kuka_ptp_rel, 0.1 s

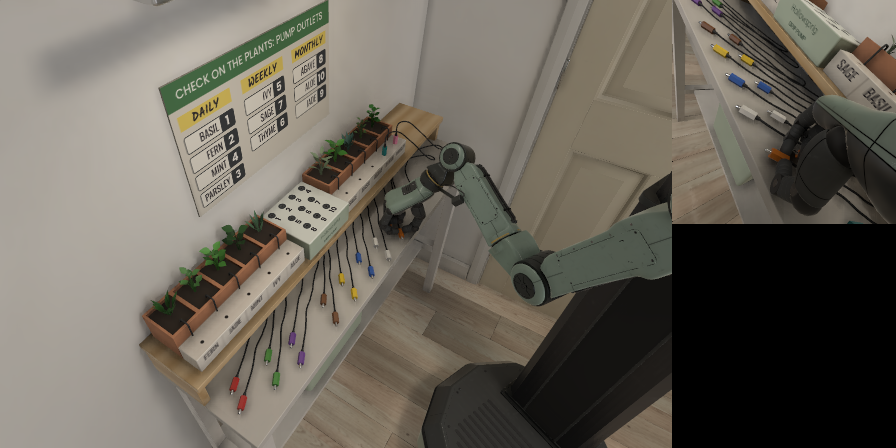R joints 99 19 93 36 -97 -56, 128 -530 6, 4 6 -100, 85 -53 1, 0, tips 22 42 127, 26 67 130, 8 53 83, -13 49 74. Torso joints 580. Base. Camera 733 48 884, -39 -57 -72, -83 56 0

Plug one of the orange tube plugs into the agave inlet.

PTP_REL {A1 -0.24, A2 -0.80, A3 3.26, A4 -0.43, A5 0.30, A6 -0.97}
SET_middle({middle_x 0.0, middle_y 0.0, middle_z -1.4})
SET_ring({ring_x 0.0, ring_y 0.5, ring_z -1.0})
